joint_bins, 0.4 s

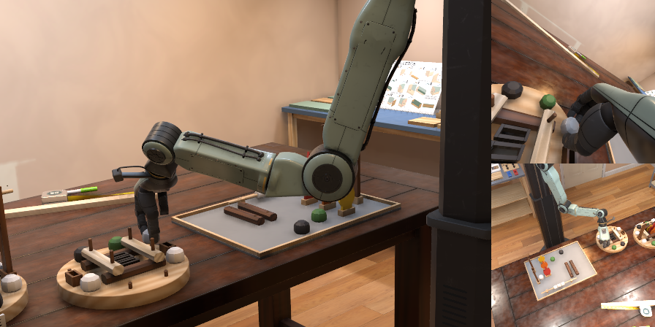R joints -32 12 94 -31 -85 55, 589 209 983, 0 0 -100, 90 -43 0, 31, tips 19 31 148, 30 82 150, 8 81 149, -14 52 67. Torso joints 832. Base. Camera -618 1059 1504, 70 -67 -25, -70 -71 -5

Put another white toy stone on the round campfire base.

128 127 123 129 134 130 36 128 128 128 129 129 128 128 127 128 128 128 128 128 128 128 128
